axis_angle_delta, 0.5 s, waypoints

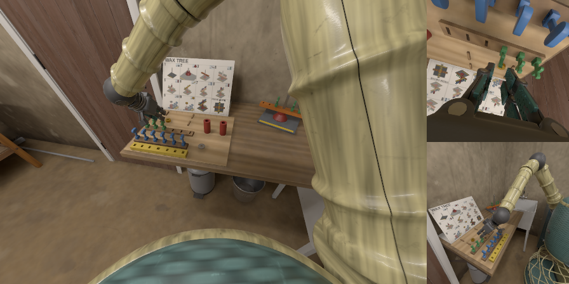R 711 216 114, 62 -16 -77, 24 97 0, 24. Base. Camera 133 -5 478, 72 -4 -69, -6 -100 0

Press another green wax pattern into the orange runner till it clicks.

position: 1.1 -0.3 -3.3
base: 0.0 0.0 0.0
